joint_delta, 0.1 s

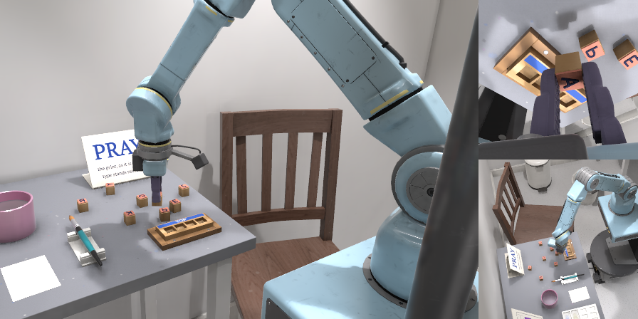R joints -20 42 11 105 -23 39 -31, 509 237 877, 0 0 -100, 86 -50 0, 19. Torso joints 530. Camera -230 563 1281, 75 -54 -37, -57 -82 4

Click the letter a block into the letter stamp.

R532469542601446433387481
